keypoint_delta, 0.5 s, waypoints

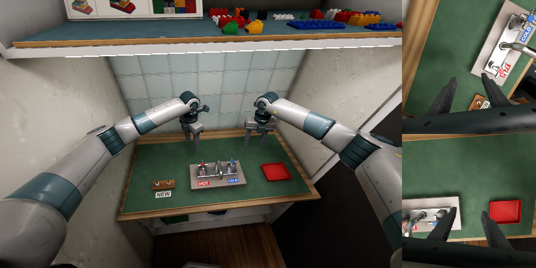R 273 610 544, 0 100 0, 100 0 -10, 60. L -46 611 545, 1 100 0, 63 -1 -77, 60. Base. Camera 820, 0 70 71, 100 0 0

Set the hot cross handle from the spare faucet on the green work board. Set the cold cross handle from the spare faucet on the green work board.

R502499497500500500500500500 L502498497500501501500500501 B461405567
